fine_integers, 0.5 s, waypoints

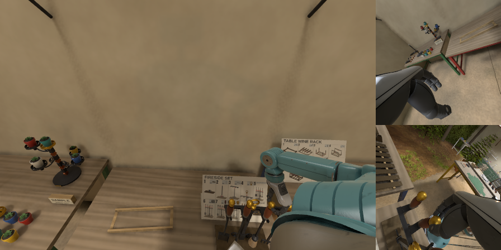R 126 -566 1079, 18 -6 -98, -92 34 -19, 20, tips 15 29 124, 21 64 125, 4 64 125. L 95 420 983, 0 0 -100, -100 0 0, 49, tips 15 -15 124, 21 -79 126, 4 -79 125. Base. Head -41 33. Camera 80 -58 1706, 64 -55 -54, -65 -76 0
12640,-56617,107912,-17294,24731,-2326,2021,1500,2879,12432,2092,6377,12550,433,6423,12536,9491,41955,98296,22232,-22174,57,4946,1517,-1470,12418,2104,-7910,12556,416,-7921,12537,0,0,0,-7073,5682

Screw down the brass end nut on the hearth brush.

12617,-56344,107890,-5953,30278,-2915,511,1563,3897,12194,2106,5680,12345,422,6193,12430,9488,41961,98294,22232,-22173,57,4942,1529,-1417,12418,2101,-7919,12554,420,-7927,12533,-16,4,-1,-7063,5682
